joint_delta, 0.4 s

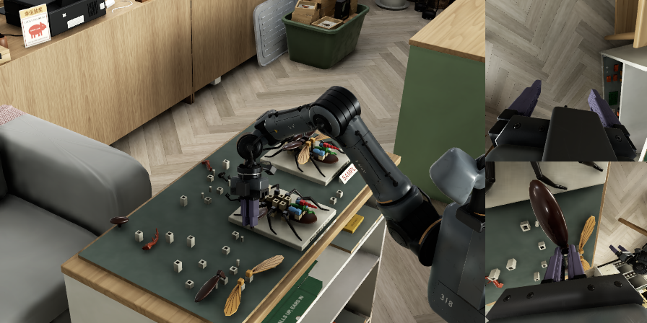R joints 155 27 104 100 60 52 124, 271 -607 957, 20 35 -92, -43 87 24, 13. L joints 22 -10 -37 90 13 -115 26, 461 -37 706, 0 0 -100, 0 -100 0, 94. Torso joints 250. Base. Camera 1135 634 2110, -47 -70 -54, -84 55 2

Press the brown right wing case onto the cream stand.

R441479361523475461355487 B500500500
